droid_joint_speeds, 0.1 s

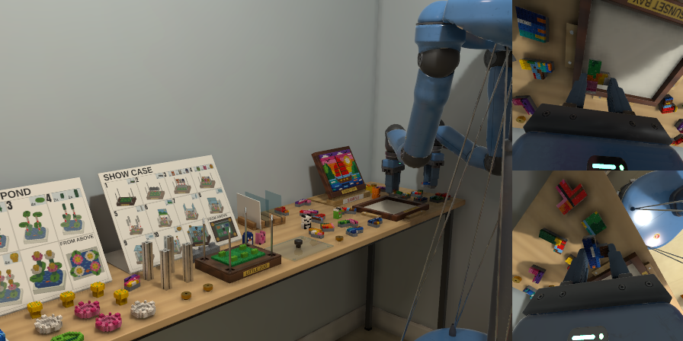R joints 15 -10 123 0 -112 -76, 353 -285 88, 1 0 -100, -88 47 -1, 39. L joints -45 24 77 0 -101 48, 435 -137 68, 0 1 -100, -6 100 1, 39. Torso joints 661. Base. Camera -747 1731 603, 71 -67 -21, -69 -73 0

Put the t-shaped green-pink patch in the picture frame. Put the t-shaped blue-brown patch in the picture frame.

[0.47, -0.27, 0.22, 0.00, 0.05, -0.47, 0.67, 0.00, 0.16, -0.33, 0.07, 0.09, -0.17, 0.67, 0.000, 0.000, 0.000, 0.00]
